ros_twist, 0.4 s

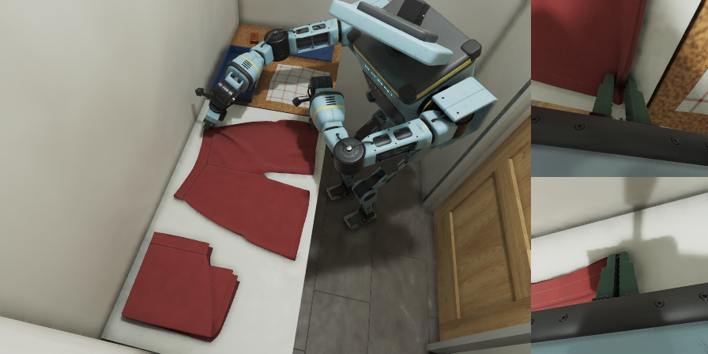R 738 -262 23, 39 -20 -90, -58 -81 -8, 3. L 330 -98 15, 0 0 -100, -56 -83 0, 16. Base. Camera 881 644 1059, -22 -48 -85, -91 40 0

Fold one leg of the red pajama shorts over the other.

right_twist: {linear: {x: 0.000, y: 0.000, z: 0.000}, angular: {x: 0.00, y: 0.00, z: 0.00}}
right_gripper: {position: 0.001}
left_twist: {linear: {x: 0.005, y: 0.005, z: 0.000}, angular: {x: -0.01, y: 0.02, z: 0.00}}
left_gripper: {position: 0.009}
cmd_vel: {linear: {x: 0.000, y: 0.000}, angular: {z: 0.000}}
